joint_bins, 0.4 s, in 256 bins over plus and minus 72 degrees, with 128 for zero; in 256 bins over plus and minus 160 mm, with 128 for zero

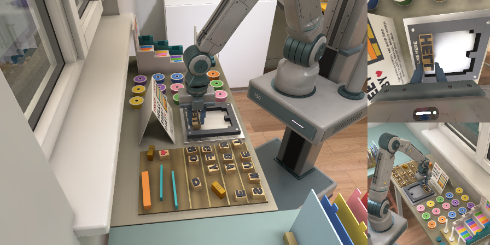R joints -12 27 -20 120 15 35 -82, 485 -37 34, 0 0 -100, -89 45 0, 30. Torso joints 454. Base. Camera 883 545 633, -39 -65 -65, -85 53 -2

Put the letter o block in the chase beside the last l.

128 128 128 128 128 128 128 98 128 128 128 128
